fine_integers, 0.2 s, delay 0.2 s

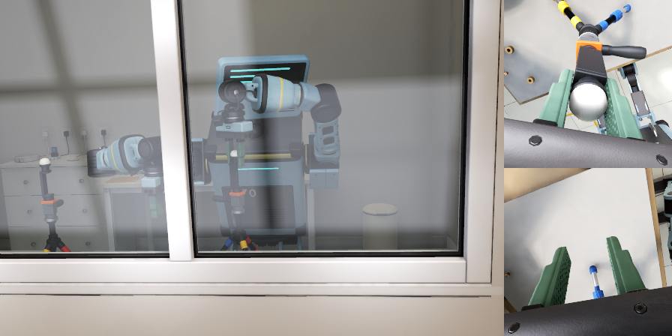R 432 -288 217, 0 -1 -100, -99 10 0, 38. L 475 -20 382, 0 0 -100, -59 -81 0, 31. Base. Camera 2051 221 643, -98 -12 -17, -11 99 -4
43237,-28815,21729,20970,-23293,117,3807,47460,-2011,38188,-29838,9764,82,3086,0,0,0

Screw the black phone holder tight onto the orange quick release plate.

43253,-28816,21736,20969,-23294,122,3807,47478,-2045,37987,-29501,10566,69,2702,-1,1,-2
